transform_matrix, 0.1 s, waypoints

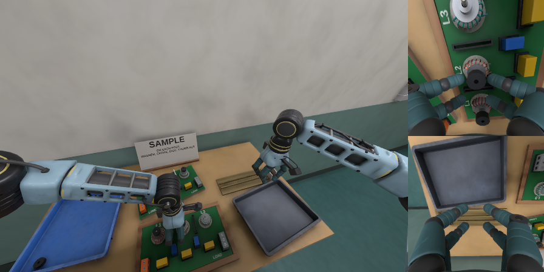R 415 -305 176, 0 0 -100, -9 100 0, 24, tips 19 -20 131, 19 20 131, -19 20 131, -19 -21 131. L 363 38 39, 0 0 -100, -100 5 0, 31, tips 19 23 109, 19 -24 109, -19 -23 109, -19 23 109. Base. Camera 140 -18 588, 80 -15 -58, -19 -98 0
right matrix: -0.995 -0.095 0.002 0.415 -0.095 0.995 0.004 -0.305 -0.002 0.004 -1.000 0.176; gripper: 0.024; thumb: 0.019 -0.020 0.131; index: 0.019 0.020 0.131; middle: -0.019 0.020 0.131; ring: -0.019 -0.021 0.131
left matrix: -0.050 -0.999 0.000 0.363 -0.999 0.050 0.000 0.038 0.000 0.000 -1.000 0.039; gripper: 0.031; thumb: 0.019 0.023 0.109; index: 0.019 -0.024 0.109; middle: -0.019 -0.023 0.109; ring: -0.019 0.023 0.109
base: 0.000 0.000 0.000

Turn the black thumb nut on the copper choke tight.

right matrix: -0.995 -0.095 0.002 0.415 -0.095 0.995 0.002 -0.305 -0.002 0.002 -1.000 0.176; index: 0.019 0.021 0.131
left matrix: 0.725 -0.689 -0.001 0.349 -0.689 -0.725 0.001 0.032 -0.002 0.000 -1.000 0.039; gripper: 0.030; ring: -0.019 0.022 0.108
